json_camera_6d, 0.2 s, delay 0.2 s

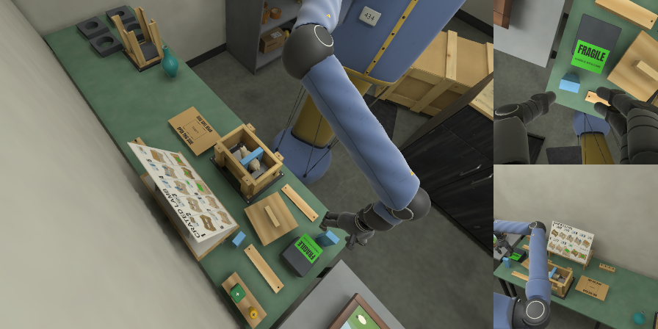R 346 255 842, -6 43 90, -84 -51 18, 70, tips 0 -47 177, 15 46 178, -15 45 178. Base. Camera 1059, 6 -43 -90
{"arm": {"position": [0.346, 0.255, 0.842], "rotation": [-0.537, 0.747, -0.392, -0.841, -0.508, 0.185], "gripper": 0.070, "thumb": [0.000, -0.047, 0.177], "index": [0.015, 0.046, 0.178], "middle": [-0.015, 0.045, 0.178]}, "base": [0.000, 0.000, 0.000]}

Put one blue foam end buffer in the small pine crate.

{"arm": {"position": [0.356, 0.285, 0.870], "rotation": [-0.529, 0.752, -0.394, -0.846, -0.503, 0.175], "gripper": 0.070, "thumb": [0.000, -0.047, 0.177], "index": [0.015, 0.046, 0.178], "middle": [-0.015, 0.045, 0.178]}, "base": [0.000, 0.000, 0.000]}
